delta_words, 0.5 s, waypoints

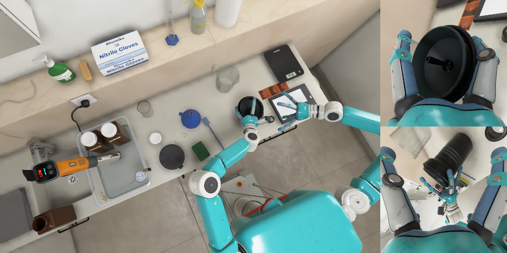R 427 958 299, -85 49 17, -19 0 -98, 126, tips 0 -92 110, 92 0 111, 0 92 111, -92 0 111. L 300 1015 317, 18 53 83, 98 0 -21, 115, tips 0 64 124, 76 0 122, 0 -65 124, -86 0 117. Camera 1150, 0 97 23, 100 0 0

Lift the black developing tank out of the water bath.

R right 0i500500499m500500499r500500499 L right 0 open 6t500504501i501500499m500497501r501500500
